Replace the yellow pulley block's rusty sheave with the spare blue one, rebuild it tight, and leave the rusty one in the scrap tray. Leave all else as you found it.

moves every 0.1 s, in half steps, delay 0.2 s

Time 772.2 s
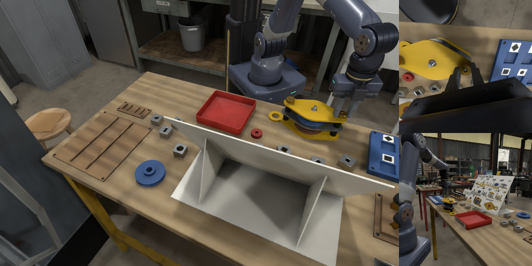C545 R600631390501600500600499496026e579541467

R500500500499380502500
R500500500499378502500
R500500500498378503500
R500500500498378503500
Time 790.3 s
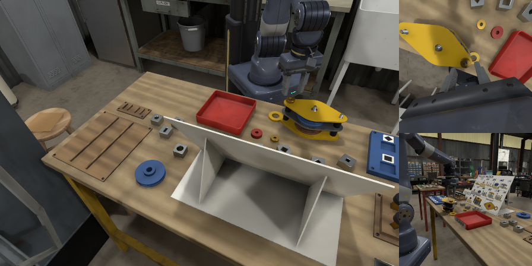C545 R568623412500600500402500479043e568534491

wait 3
R498520499500500500495
R498538499
R498540499
R500530500
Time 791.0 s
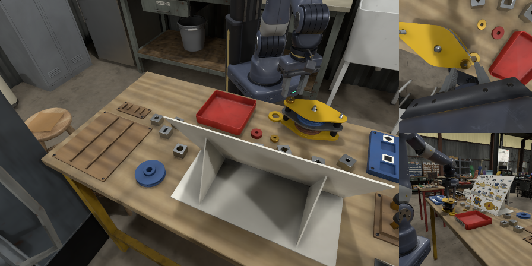C545 R567626412500600500402500479039e568534490

R500516500
hold
R499500502
hold
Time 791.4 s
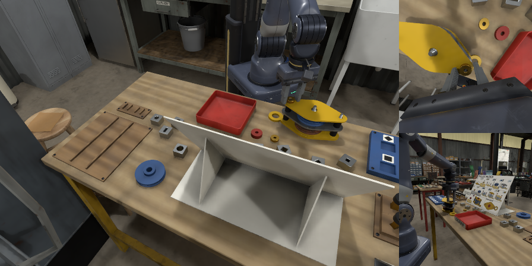C545 R567631411500600500402500479038e568534487

R499498502500500500462
hold
hold
R500500500
R500500500500492500500
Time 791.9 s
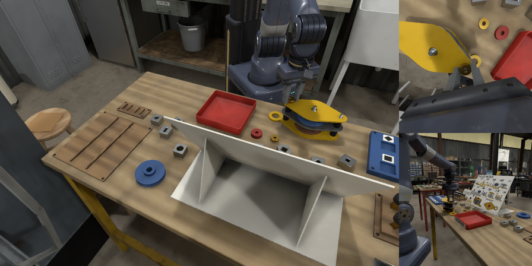C545 R567631412500600500402500479027e568534487

R500500500500450500500
R500500500500404500500
R500500500500384500500
R500500500500380500500
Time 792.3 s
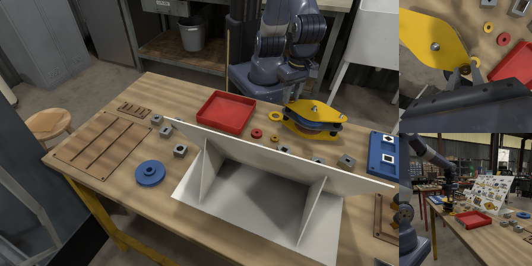C545 R567631412500600500411500455026e568534487

R500500500502378501500
R500500500502378501500
R500500500502380501500
R500500500502382501500
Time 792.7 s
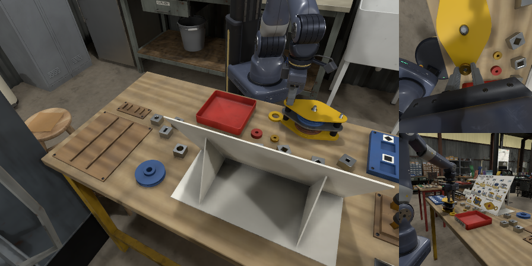C545 R567631412500600500479500402026e568534487

R499500502502382501500
R499500502502378501500
R499500502501376503500
R499500502501378503500
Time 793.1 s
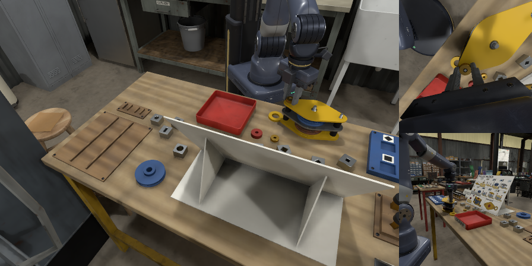C545 R567631411500600500563499422026e568534487

R499500502501378503500
R499500502501380503500
R499500502501382503500
R499500502502380504500
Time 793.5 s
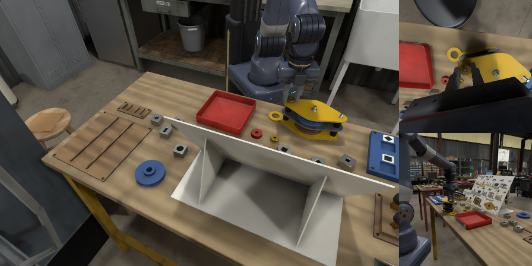C545 R568631411501600499599499513026e568534488

R499500502499380504500
R499500502501380503500
R497500501501378503500
R497500501499380502500
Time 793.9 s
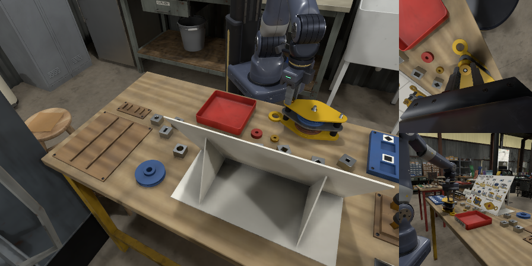C545 R568631411501600500561500579026e568534487

R497500501499378502500
R497500501499378502500
R497500501499380502500
R498500499499378502500
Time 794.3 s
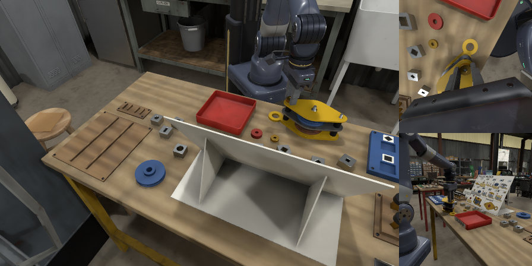C545 R568631412500600500476500597026e568534487

R498500499499380502500
R498500499499388502500
R498500499499430502500
R498500499499474502500
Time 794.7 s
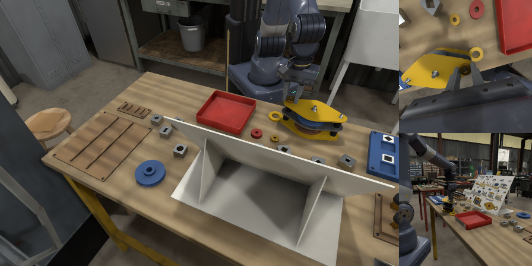C545 R567631412501600500409501542026e568534487

hold
hold
R498500499499550502515
R498500499500600500510
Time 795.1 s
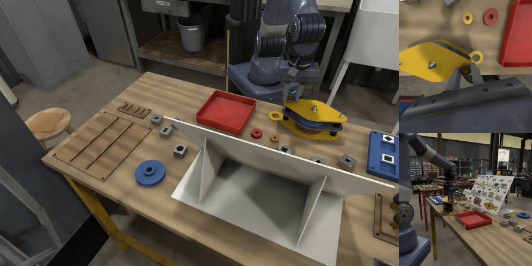C545 R567631412501600500402501522026e568534487

R500500500500620500500
R500500500500620500500
R499500502500622500500
R499500502500620500500
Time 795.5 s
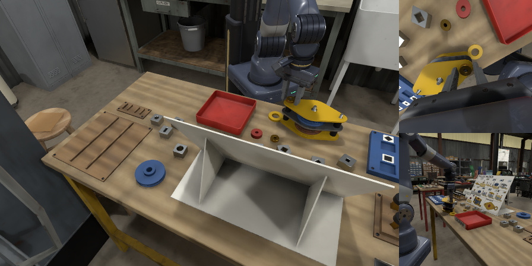C545 R567631411500600500440500580036e568534487

R500500500498620499500
R500498500498618499500
R499498502500622500500
R499500502500622500500
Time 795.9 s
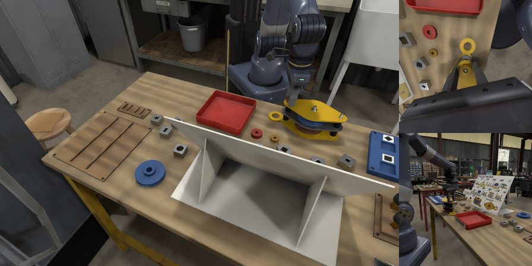C545 R567631411500600500524500597036e568534487

R500500500498620499500
R500500500498620499500
R500500500499620497500
R500500500499620497500
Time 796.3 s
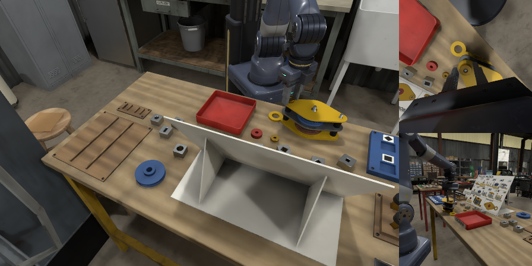C545 R567631412500600500591501540036e568534487

R499498502500622500500
R499498502500622500500
R500500500498620499500
R500500500498622499500
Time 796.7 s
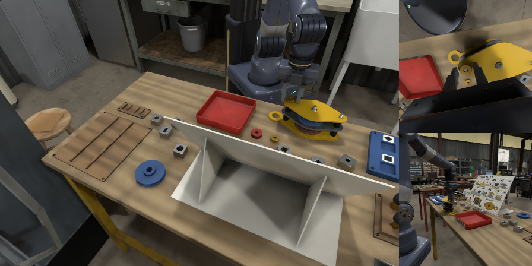C545 R567631412500600500583500444036e568534487

R500500500498620499500
R500500500498620499500
R499500502499620497500
R499500502499622497500
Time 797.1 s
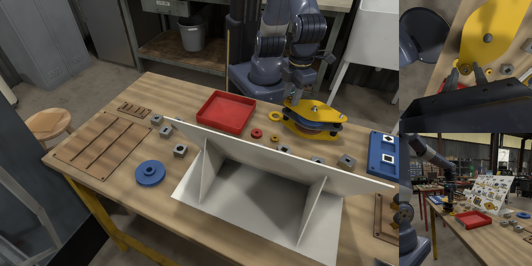C545 R567631411500600500519500402036e568534487

R500498500500620500500
R500498500500620500500
R500500500498618499500
R499500502498612499500
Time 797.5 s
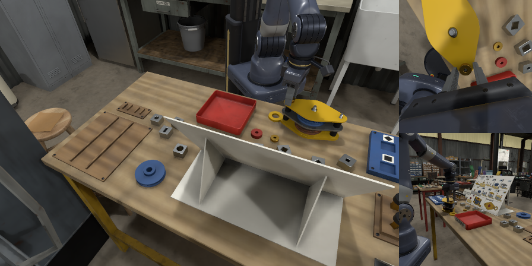C545 R567631412500600500435500424036e568534487

R499500502500572500500
hold
R500500500500504500500
hold
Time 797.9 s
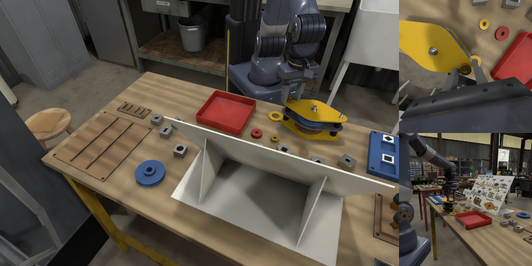C545 R567631412500600500402500479036e568534487

hold
R500498500500448500464
R500498500500400500500
R500500500500382500500
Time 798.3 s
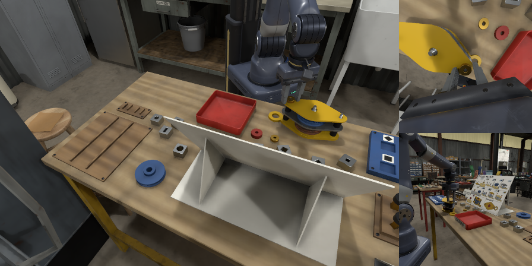C545 R567631412500600500403500475036e568534487

R499500502502380501500
R499500502501378503500
R499500502499380502500
R500500500500380500500
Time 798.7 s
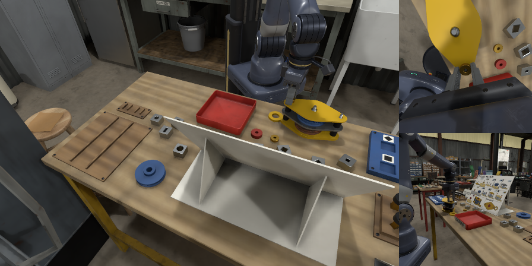C545 R568631412500600500457500410026e568534487

R500500500502380501500
R500500500502378501500
R500500500502378501500
R500500500502376501500
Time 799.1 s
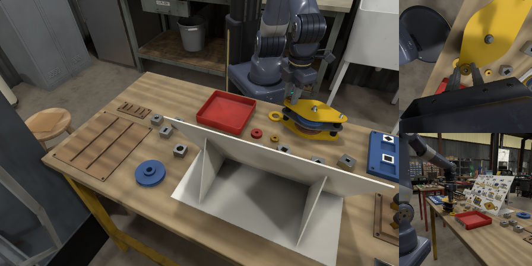C545 R567631412500600500543500410026e568534487

R500500500501378503500
R500500500501380503500
R500500500501380503500
R499500502501380503500
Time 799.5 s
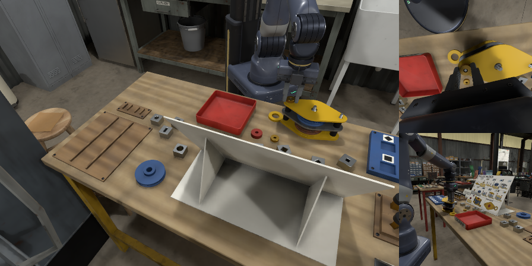C545 R567631412500600499598500479026e568534488

R499500502501380503500
R499500502501380503500
R499500502501378503500
R499500502501378503500
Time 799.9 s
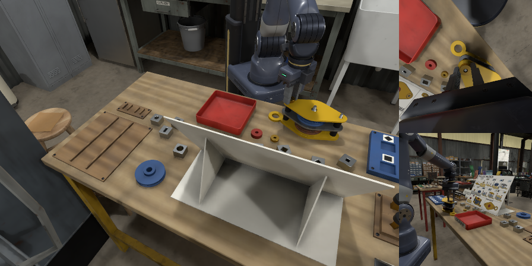C545 R567631412501600500578500563026e568534488

R499500502501378503500
R499500502501378503500
R499500502499380502500
R499500502499378502500
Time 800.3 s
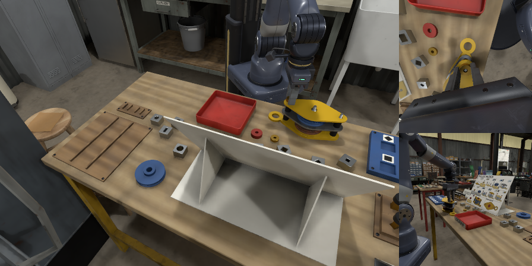C545 R567631411501600500499500600026e568534487

R499500502499378502500
R499500502499380502500
R499500502502386501500
R499500502502430501500
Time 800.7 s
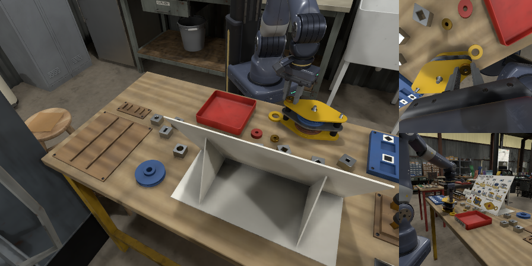C545 R568631411500600500421500561026e568534487

R499500502500476500500
hold
hold
R499500502500550500515
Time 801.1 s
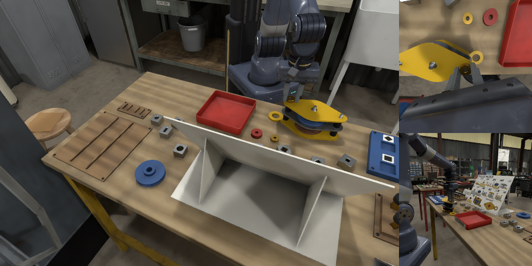C545 R568631412501600500403501522026e568534488

R499500502500600500510
R499500502500620500500
R500500500498622499500
R500498500498620499500
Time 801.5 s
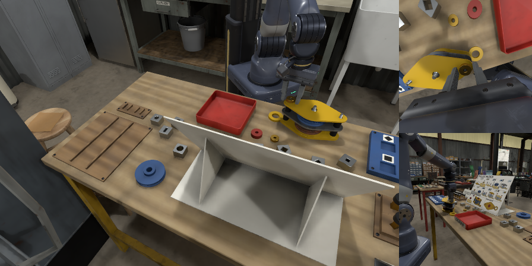C545 R567631412500600500431500572036e568534488

R500498500500622500500
R498500499500620500500
R498500499500622500500
R499500502498620499500
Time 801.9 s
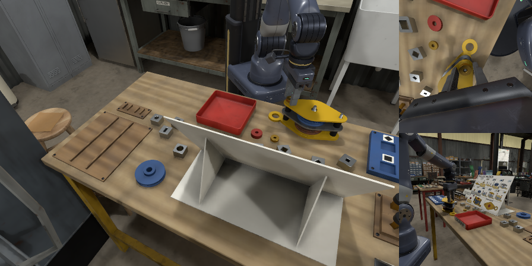C545 R567631412500600500503500600036e568534488

R500500500498622499500
R500500500499620497500
R500500500499620497500
R499498502500622500500
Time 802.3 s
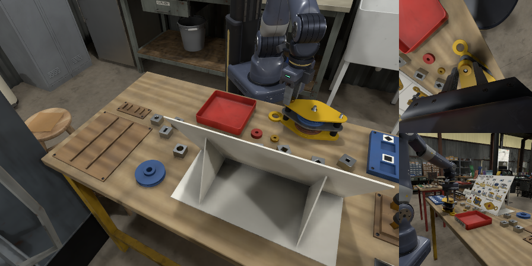C545 R567631411500600500580500561036e568534488

R499498502500620500500
R500500500498620499500
R500500500498620499500
R500500500499620497500
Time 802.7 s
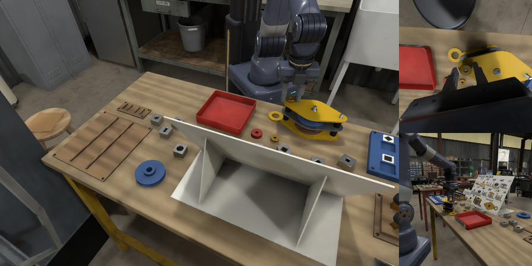C545 R567631412500600500597500474036e568534487

R500500500499618497500
R499500502498622499500
R499498502500620500500
R500498500500620500500
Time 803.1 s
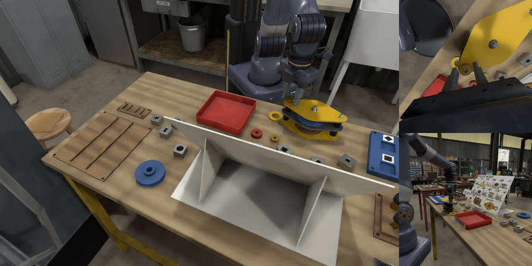C545 R567631411500600500541500409036e568534487

R500500500498622499500
R500500500498620499500
R499500502498622499500
R500500500498620499500
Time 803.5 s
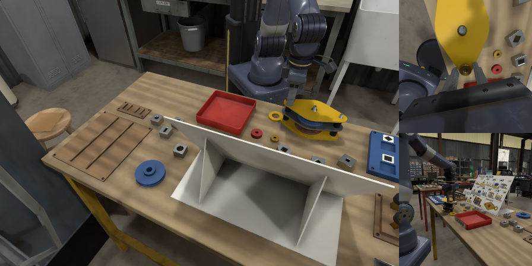C545 R567631412500600500453500412036e568534487

R500498500500612500500
R500498500500570500500
R499500502500524500500
hold
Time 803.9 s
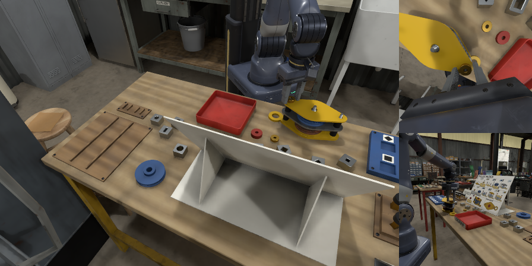C545 R567631411500600500403500475036e568534487

hold
R500500500500450500464
R500500500500400500500
R500498500500380500500
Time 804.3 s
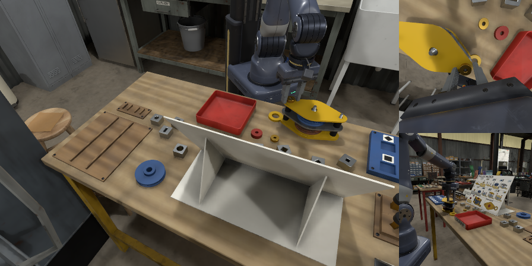C545 R567631412500600500406500466030e568534488

R497498501502380501500
R499498502502378501500
R500498500502378501500
R500498500502380501500
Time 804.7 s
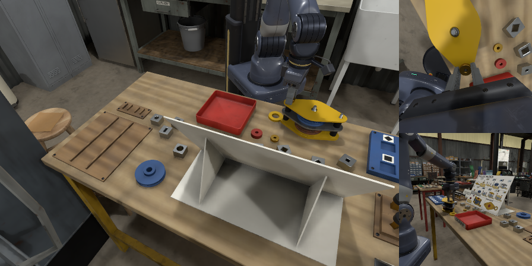C545 R568631412500600500457500410026e568534488

R500498500502378501500
R500498500502380501500
R500498500502380501500
R500498500502378501500
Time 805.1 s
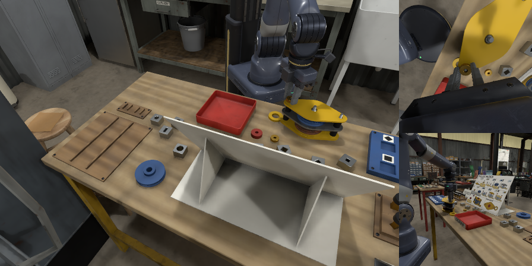C545 R567631412500600500554500416026e568534488

R500498500501380503500
R500498500501382503500
R500498500501380503500
R500498500501378503500
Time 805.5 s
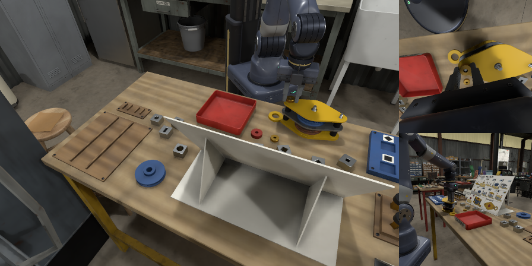C545 R567631412500600500598500479026e568534488

R499498502501380503500
R499498502501380503500
R499498502501380503500
R499500502501380503500
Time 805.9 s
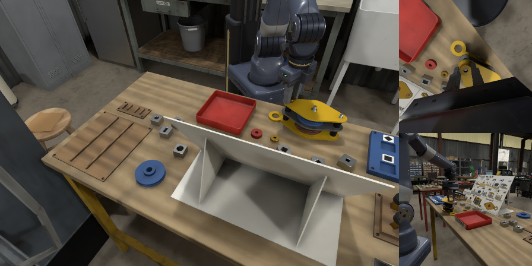C545 R567631411501600500577500564026e568534488

R499500502501380503500
R499500502499380502500
R499500502499378502500
R499500502501380503500
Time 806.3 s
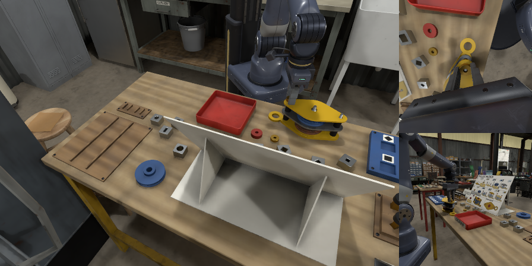C545 R567631411500600500498500600026e568534487

R499500502499380502500
R499500502499380502500
R499500502501390503500
R499500502502430501500
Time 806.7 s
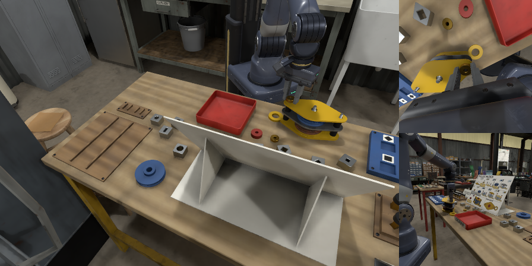C545 R568631411500600500421500561026e568534488

R499500502500472500500
hold
hold
R499500502500550500514
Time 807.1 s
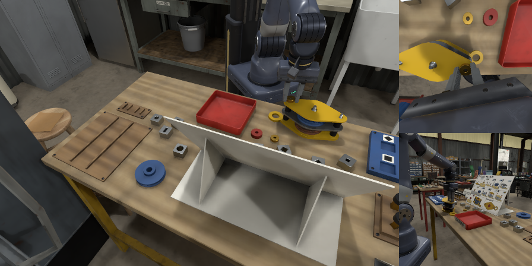C545 R568631412500600500402501522026e568534488

R499500502500602500510
R500498500500622500500
R500498500500618500500
R498500499500620500500
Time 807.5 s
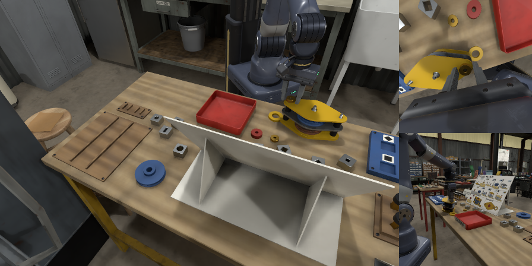C545 R567631412500600500423500564036e568534488

R498500499498622499500
R500500500498620499500
R499498502498620499500
R499500502501620498500
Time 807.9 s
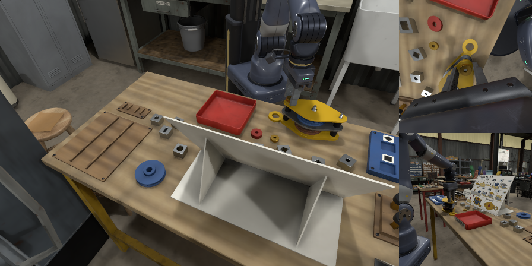C545 R567631411500600500503500600036e568534488

R500500500501620498500
R500500500498620499500
R500498500498620499500
R499498502498620499500
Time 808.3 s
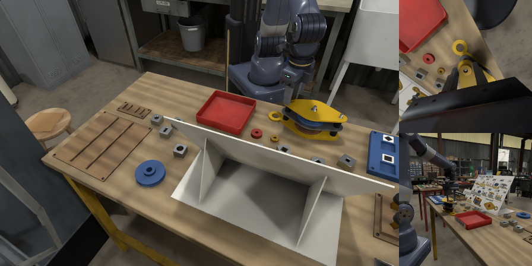C545 R567631411500600500580500560036e568534487

R500500500500622500500
R500500500500622500500
R500500500499622497500
R499500502498622499500
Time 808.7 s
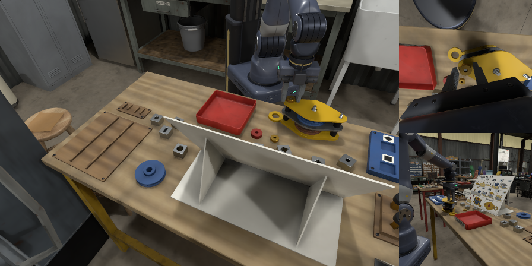C545 R568631412499600500597501475036e568534488

R499500502498618499500
R500498500498618499500
R500498500498622499500
R500500500498620499500
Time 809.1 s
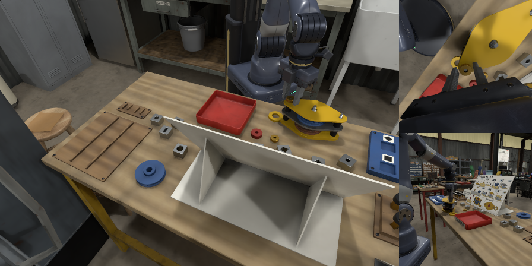C545 R567631412500600500541500409036e568534488

R499500502499620497500
R499500502499622497500
R500500500500622500500
R500500500500622500500
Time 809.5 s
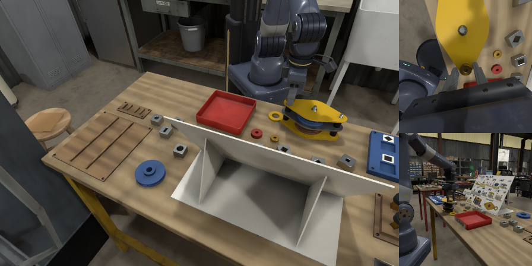C545 R567631412500600500444500417036e568534488

R500498500498612499500
R499498502498570499500
R499500502500526500500
hold
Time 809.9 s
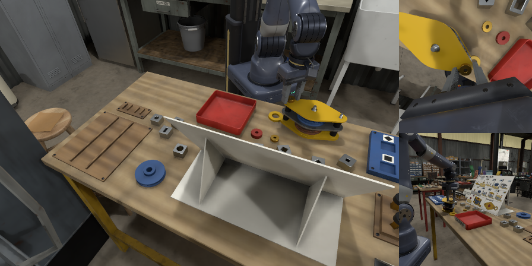C545 R568630412500600500403500475036e568534488

hold
R500498500500450500464
R500498500500400500500
R500500500502380501500
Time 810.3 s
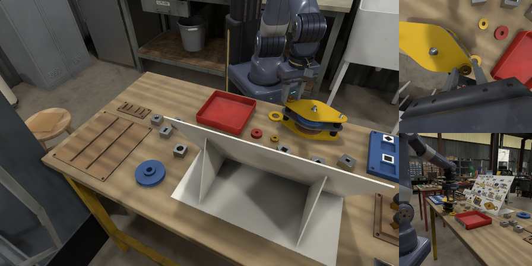C545 R567631412500600500403500475036e568534488

R500500500502380501500
R500500500500378500500
R500500500500378500500
R500500500502378501500
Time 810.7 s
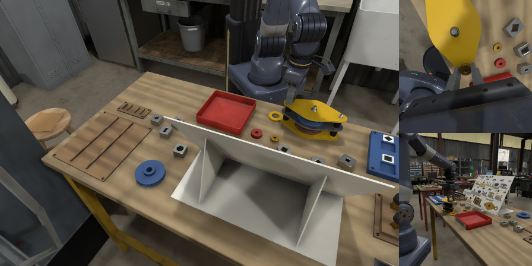C545 R567630412500600500457500410026e568534488

R500500500502378501500
R500500500502380501500
R500500500502380501500
R500500500501380503500
